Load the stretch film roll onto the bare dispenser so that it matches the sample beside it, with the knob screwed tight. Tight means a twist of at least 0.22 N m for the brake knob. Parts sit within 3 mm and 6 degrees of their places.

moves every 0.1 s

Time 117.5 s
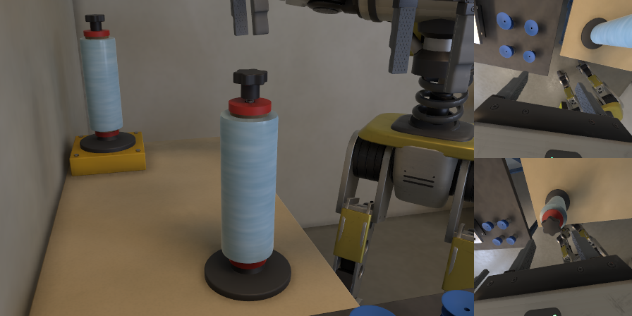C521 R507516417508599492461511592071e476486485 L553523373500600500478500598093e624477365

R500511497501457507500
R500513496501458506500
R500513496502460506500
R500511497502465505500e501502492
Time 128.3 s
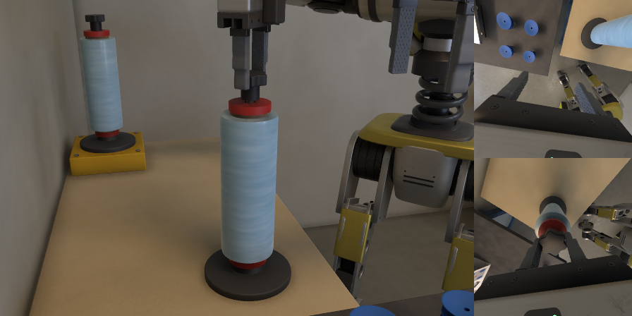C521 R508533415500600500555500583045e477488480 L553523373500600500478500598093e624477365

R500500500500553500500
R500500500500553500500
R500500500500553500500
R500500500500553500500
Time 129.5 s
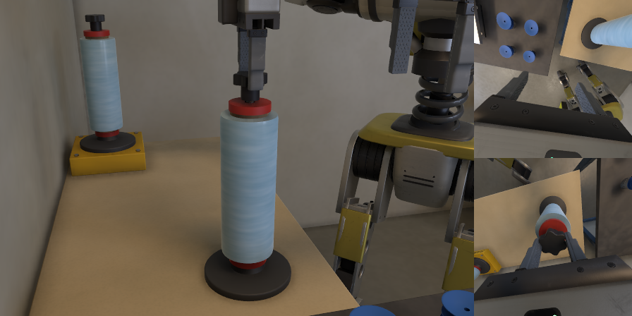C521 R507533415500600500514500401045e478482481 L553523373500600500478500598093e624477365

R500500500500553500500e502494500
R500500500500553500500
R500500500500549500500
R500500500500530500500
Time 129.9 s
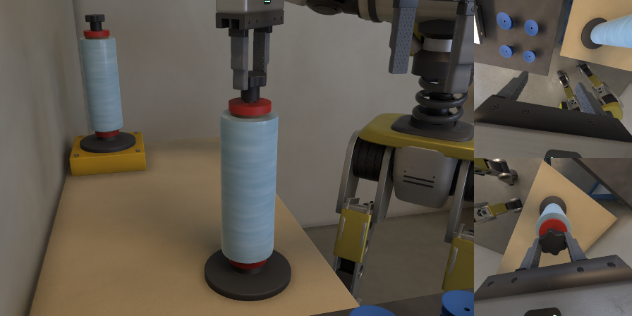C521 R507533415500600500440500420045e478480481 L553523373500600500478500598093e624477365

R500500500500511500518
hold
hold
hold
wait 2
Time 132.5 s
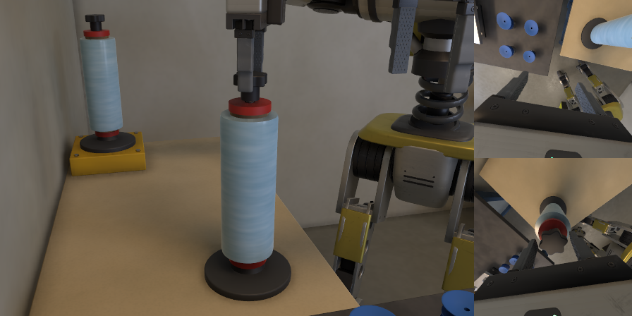C521 R508533415500600500513500599063e477488479 L553523373500600500478500598093e624477365

R500501500500447500500
R500500500500447500500e500500500
R500500500500447500500
R500500500500447500500
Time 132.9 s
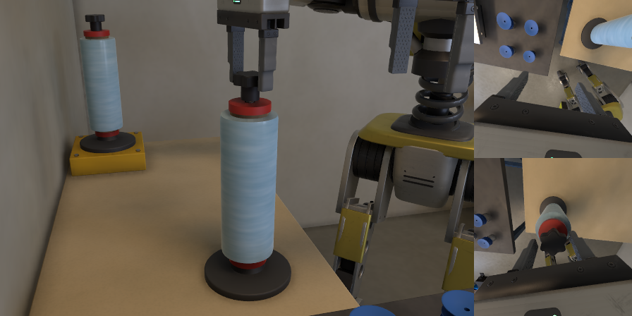C521 R508533415500600499437500578063e476489479 L553523373500600500478500598093e624477365

R500500500501447500500
R500500500501451500500
R500500500500470500500
R500500500500489500500
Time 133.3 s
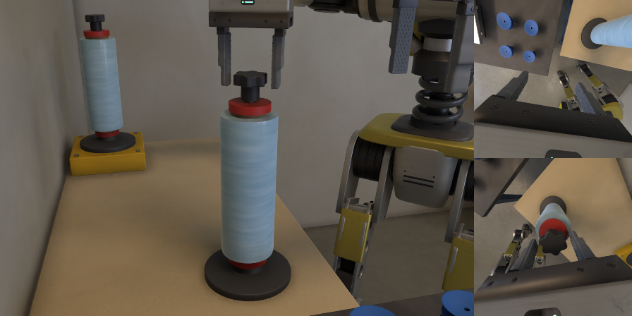C521 R508534415500600500403500523063e476491479 L553523373500600500478500598093e624477365

hold
hold
R500500500500501500469
hold
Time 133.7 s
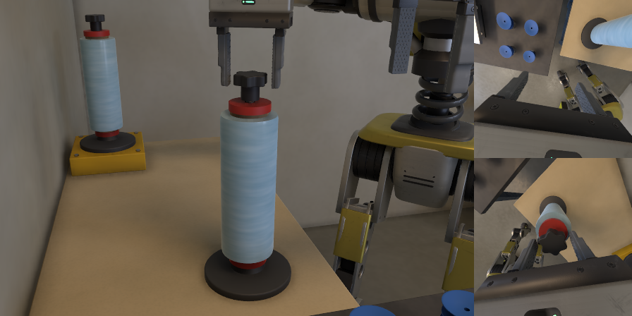C521 R508533415500600500402500521062e476491479 L553523373500600500478500598093e624477365

hold
hold
hold
hold
R500500500500523500500
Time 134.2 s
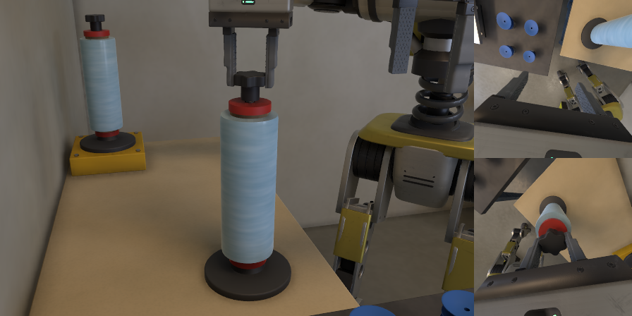C521 R507533415500600500403500526045e476491479 L553523373500600500478500598093e624477365

R500500500500546500500e500495502
R500500500500554500500
R500500500500554500500
R500500500500554500500
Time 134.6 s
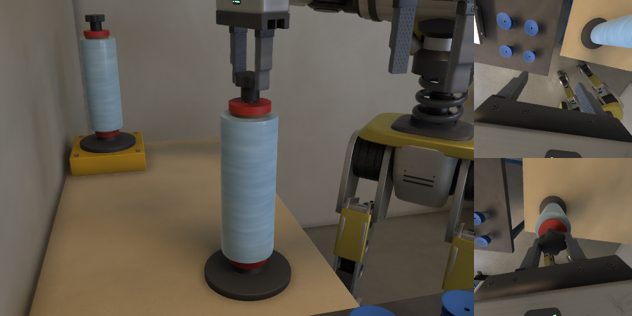C521 R507534415500600500452500588045e476490479 L553523373500600500478500598093e624477365

R500500500500554501500e501495500
R500500500500554501500
R500500500500555500500
R500500500500555500500
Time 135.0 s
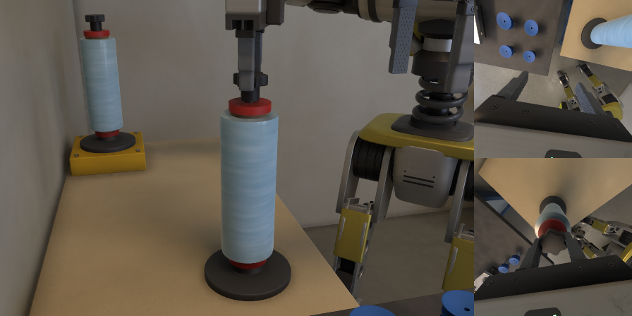C521 R507534415501600500532500595045e477489480 L553523373500600500478500598093e624477365

R500500500500554501500e501494500
R500500500500554500500
R500500500500554500500
R500500500501554500500
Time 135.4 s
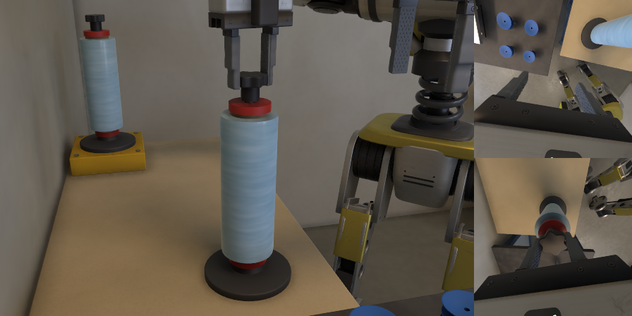C521 R507534415500600500591500541045e477487480 L553523373500600500478500598093e624477365

R500500500501555500500e501494500
R500500500500555500500
R500500500500554500500
R500500500501554500500
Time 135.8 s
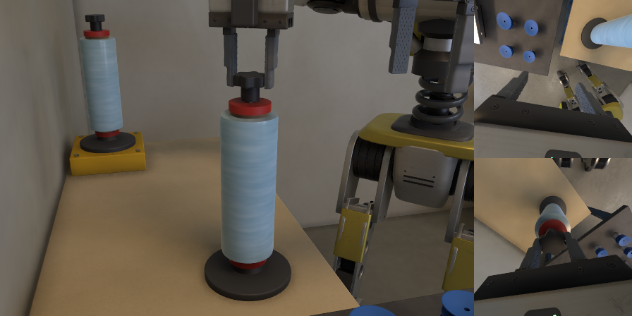C521 R508534415500600500592500461045e477485480 L553523373500600500478500598093e624477365

R500500500500554500500e501494501
R500500500500555500500
R500501500501555500500
R500500500500554500500
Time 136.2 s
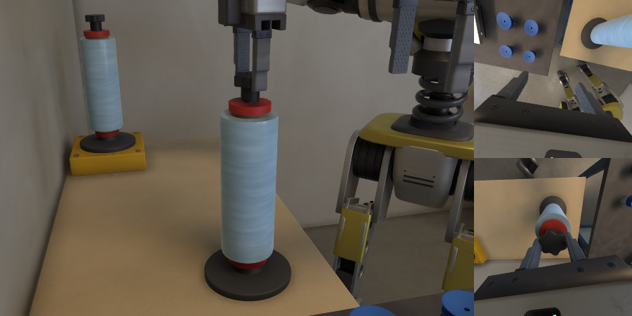C521 R508534415500600500533500406045e477483480 L553523373500600500478500598093e624477365

R500500500500554500500e501494501
R500500500500554499500
R500500500500553500500
R500500500500543500500
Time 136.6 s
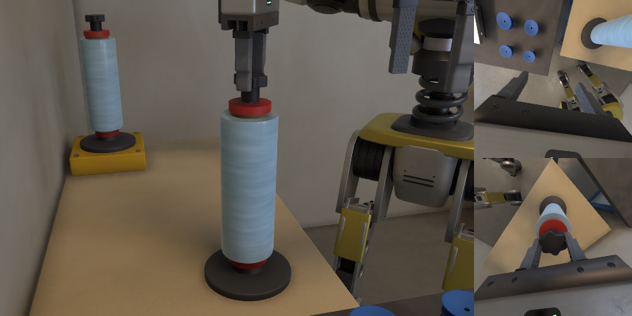C521 R508534415500600500456500410045e478481481 L553523373500600500478500598093e624477365

R500500500500531499500
R500500500500517500500
R500500500500505500518
hold
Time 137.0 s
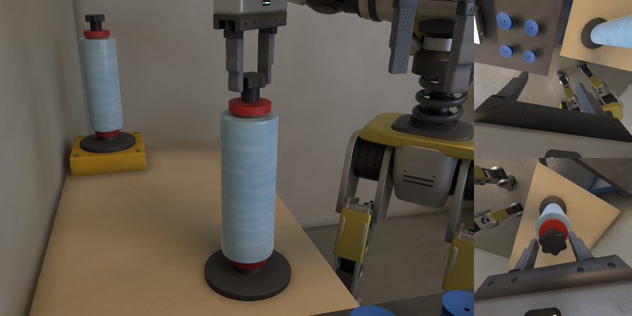C521 R508534415500600500438500421063e478481481 L553523373500600500478500598093e624477365

hold
hold
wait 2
R500500500500478500500e500499501
R500500500500456500500
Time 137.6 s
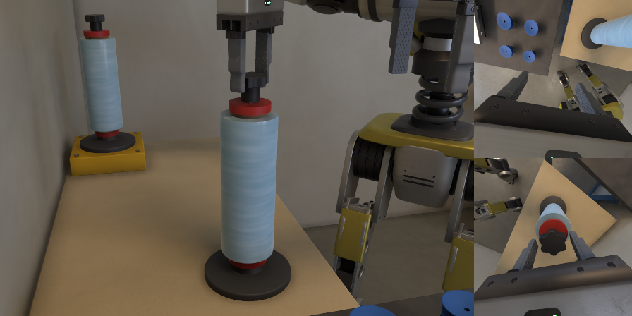C521 R508534415500600500458500409063e478481481 L553523373500600500478500598093e624477365

R500500500500448500500
R500501500500447500500
R500500500500447500500
R500500500500447500500e500502499
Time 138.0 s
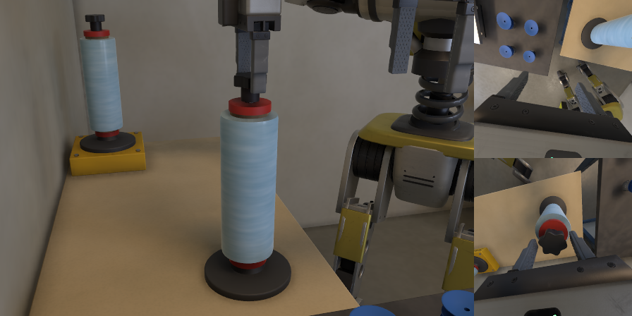C521 R508534415500600500536500407063e477483480 L553523373500600500478500598093e624477365

R500500500500447500500
R500500500500447500500
R500500500500447500500
R500500500500447500500
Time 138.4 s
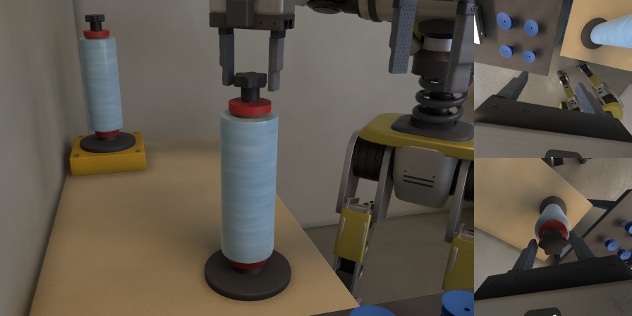C521 R508534415500600500592500461063e477485480 L553523373500600500478500598093e624477365

R500500500500447500500e500501500
R500500500500447500500
R500500500500447500500
R500500500500447500500
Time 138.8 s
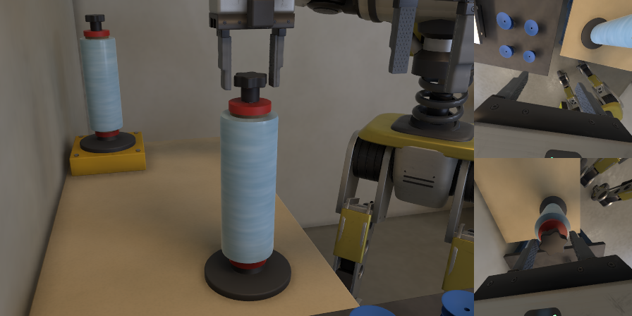C521 R508534415500600500592500540063e477486480 L553523373500600500478500598093e624477365

R500500500500447500500
R500500500500447500500e500501499
R500500500500448500500
R500500500500448500500
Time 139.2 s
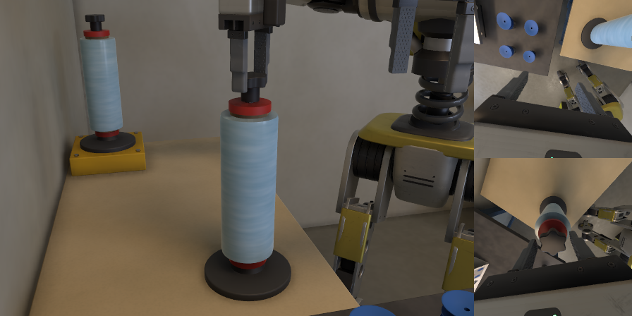C521 R508534415500600500535500594063e477488480 L553523373500600500478500598093e624477365

R500501500500447500500
R500500500500447500500
R500500500501447500500e500501499
R500500500501447500500
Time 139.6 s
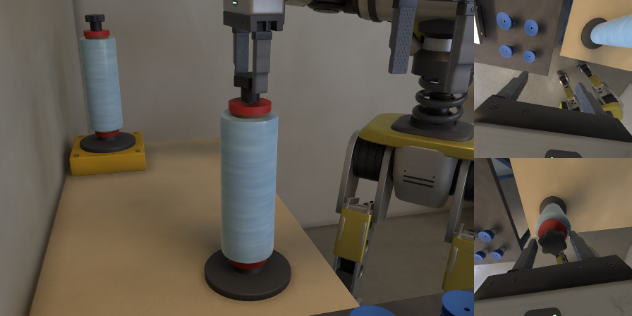C521 R507534415500600500457500590063e476489479 L553523373500600500478500598093e624477365

R500500500500447500500
R500500500500447500500
R500500500500447500500
R500500499500451500500e500499500
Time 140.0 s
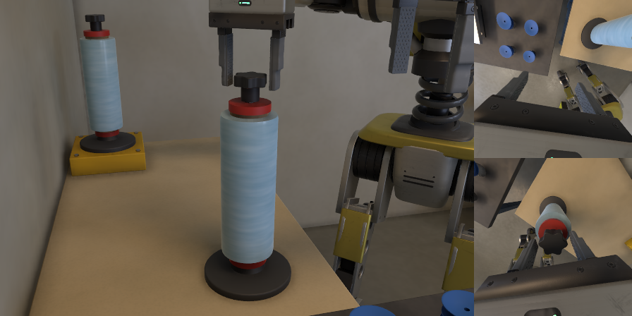C521 R508534415500600500405500532063e476491479 L553523373500600500478500598093e624477365

R500500500500470500500
R500500500500489500500
hold
hold
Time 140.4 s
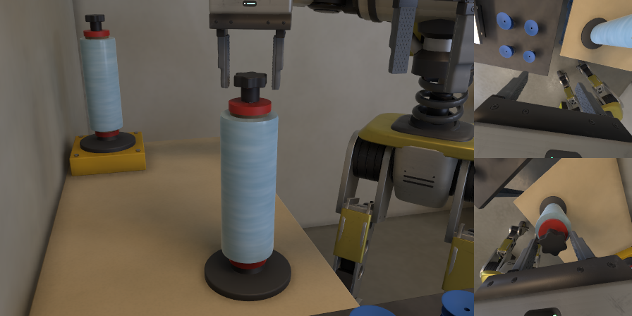C521 R508534415500600500401500514063e476491479 L553523373500600500478500598093e624477365

R500500500500501500469
hold
hold
hold
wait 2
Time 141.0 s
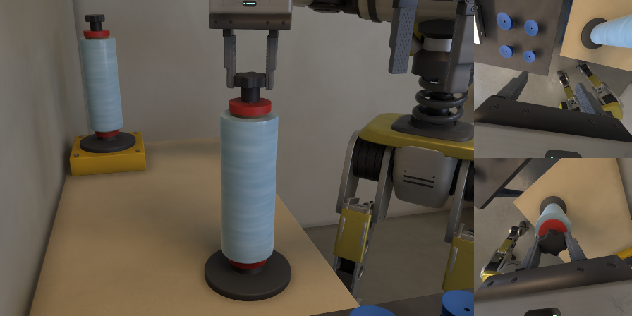C521 R507534415500600500401500514045e476491479 L553523373500600500478500598093e624477365

R500500500500523500500
R500500500500545500500
R500500500500553500500
R500500500500554500500
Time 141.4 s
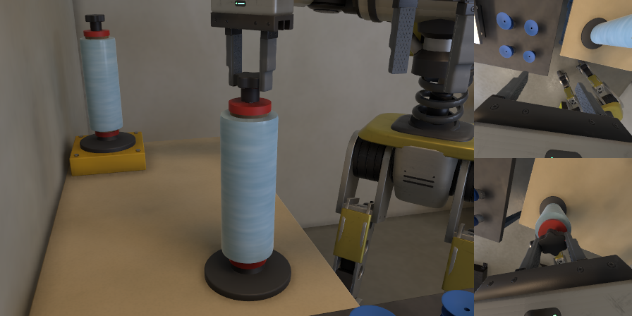C521 R507534415500600500429500571045e476491479 L553523373500600500478500598093e624477365

R500500500500554500500
R500500500500553500500e501494500
R500500500500553500500
R500500500500554500500
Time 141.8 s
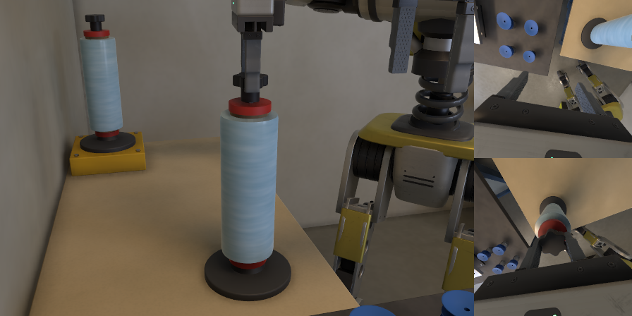C521 R507534415500600500503500600045e476489480 L553523373500600500478500598093e624477365

R500500500500554500500
R500500500500554500500e501495500
R500500500500554500500
R500500499500553500500
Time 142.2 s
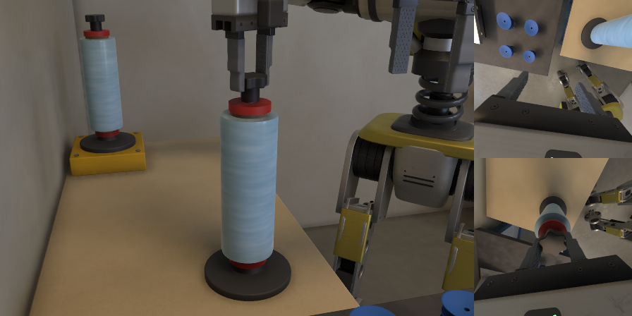C521 R507534415500600500575500566045e477488480 L553523373500600500478500598093e624477365

R500500499500553500500
R500500499500554500500e501494500
R500500499500554500500
R500500499500554500500
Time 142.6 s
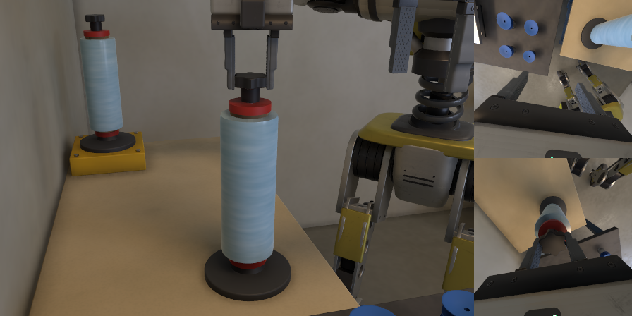C521 R508534415500600500600500491045e477486480 L553523373500600500478500598093e624477365

R500500499500554500500
R500500499500554500500e501494501
R499500499500553500500
R499500499500553500500
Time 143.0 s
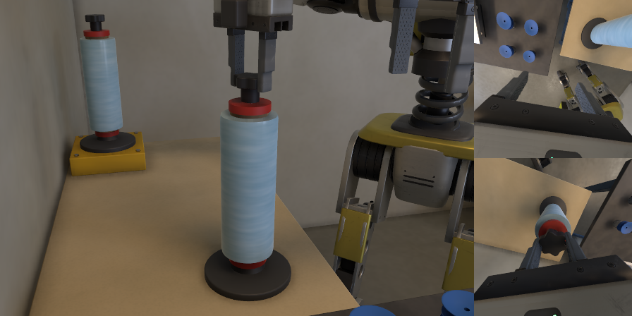C521 R508534415500600500562500422045e477484480 L553523373500600500478500598093e624477365

R499500499500554500500
R499500499500554500500
R499500499500554500500e502493500
R499500500500554500500
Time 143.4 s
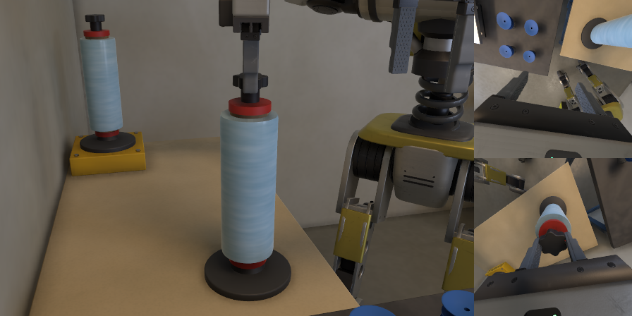C521 R508534415500600500485500401045e478482481 L553523373500600500478500598093e624477365

R499500500500554500500
R499500500500550500500
R499500500500531500500
R499500500500511500518
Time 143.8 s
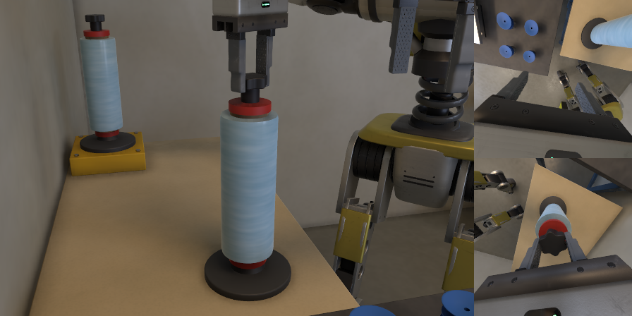C521 R508534415500600500433500426045e478481481 L553523373500600500478500598093e624477365

hold
hold
hold
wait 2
R500500500500478500500
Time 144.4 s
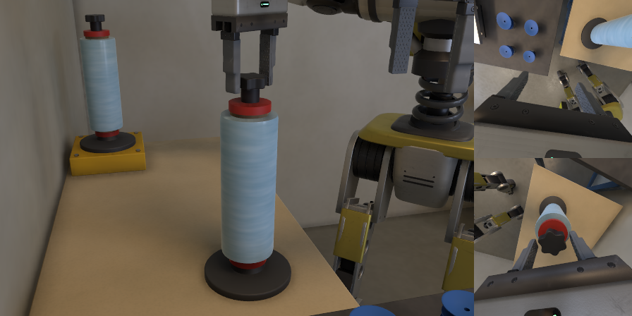C521 R507534415500600500433500426063e478481481 L553523373500600500478500598093e624477365

R500500500500455500500e500501499
R500500500500447500500
R501500500500447500500
R500500500500447500500
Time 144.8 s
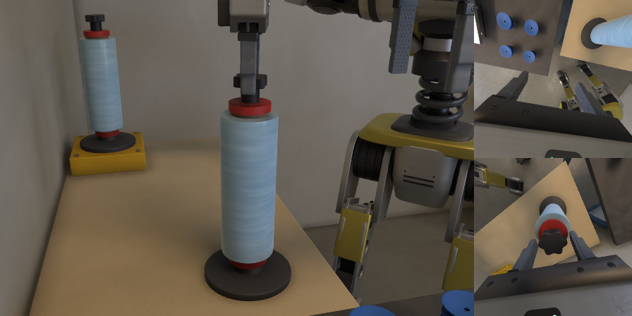C521 R507534415500600500500500400063e478482481 L553523373500600500478500598093e624477365

R500500500500447500500
R500500500500448500500e499502501
R500500500500447500500
R500500500500447500500
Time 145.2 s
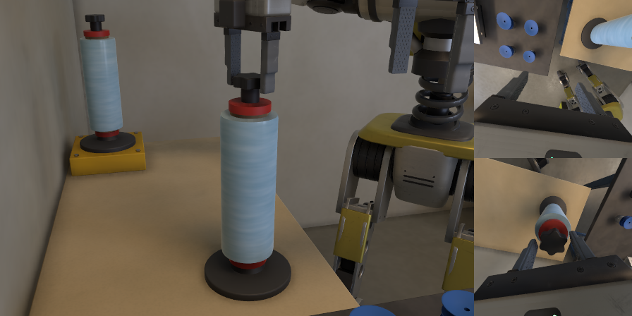C521 R507534415500600500572500431063e477484480 L553523373500600500478500598093e624477365

R500500500500447500500
R500500500500447500500
R500500500500447500500e500502499
R500500500500447500500
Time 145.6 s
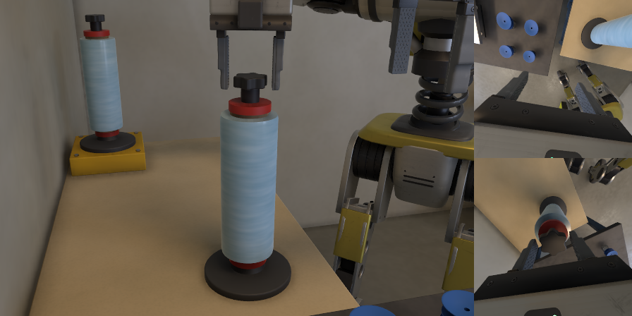C521 R507534415500600500600500504063e477486480 L553523373500600500478500598093e624477365

R500500500500447500500
R500500500500447500500
R500500500500448500500e500502499
R500500500500448500500
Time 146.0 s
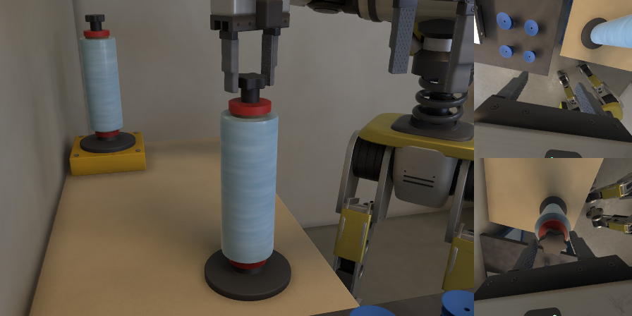C521 R507534415500600500567500575063e477488480 L553523373500600500478500598093e624477365

R500500500500447500500
R500500500500447500500
R500500500500447500500e500501500
R500500500501447500500
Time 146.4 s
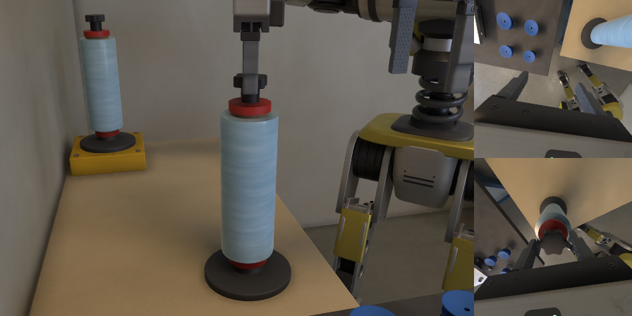C521 R507534415500600499492500600063e476489480 L553523373500600500478500598093e624477365

R500500500501447500500
R500501500500447500500
R500500500500447499500
R500500500500447500500e500500500
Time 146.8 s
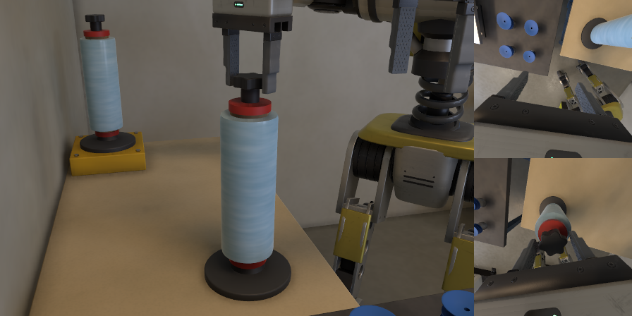C521 R507534415500600500423500563063e476491479 L553523373500600500478500598093e624477365

R500500500500451500500
R500500500500470500500
R500500500500490500500
hold
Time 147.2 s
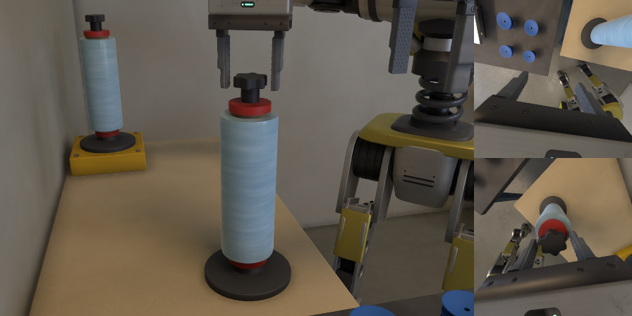C521 R507534415500600500402500521063e476491479 L553523373500600500478500598093e624477365

R500500500500500500500
R500500500500500500469
hold
hold
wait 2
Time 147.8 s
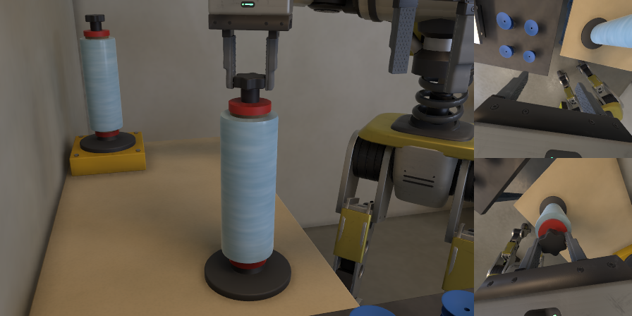C521 R508534415500600500402500521046e476491479 L553523373500600500478500598093e624477365

hold
hold
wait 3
R500500500500523500500
R500500500500545500500
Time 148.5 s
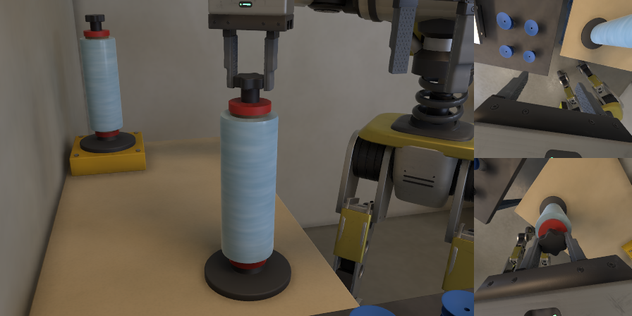C521 R507534415500600500410500544045e476491479 L553523373500600500478500598093e624477365

R500500500500553500500
R500500500500554500500e501495500
R500500500500554500500
R500500500500554500500
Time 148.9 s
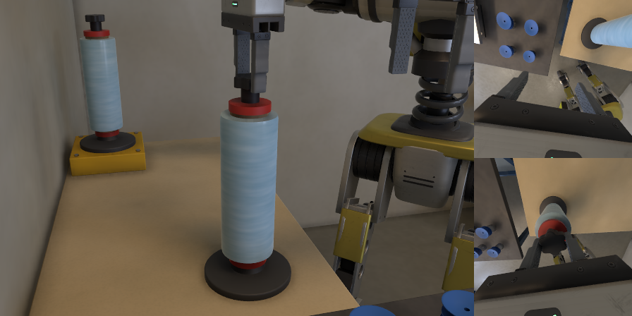C521 R507534415500600500470500595045e476490480 L553523373500600500478500598093e624477365

R500500500500554500500
R500500500500554500500e501494500
R500500500500554500500
R500500500500554500500
